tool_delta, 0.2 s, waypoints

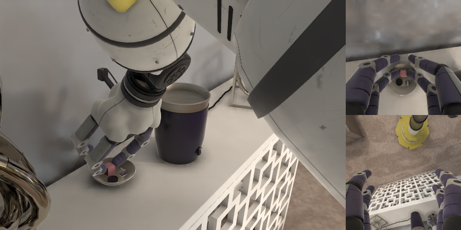R 543 218 479, 0 100 0, -78 0 -62, 202, tips 29 -117 235, 29 116 235, -29 116 235, -29 -116 235. L -144 494 792, -39 85 36, 68 0 73, 23, tips 29 27 233, 29 -22 232, -29 -23 233, -29 23 233. Camera 545, 2 43 90, 100 -5 0

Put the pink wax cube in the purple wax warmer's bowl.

R500500500 L500500500500499499498t500499502i500500503m500495502r500504502
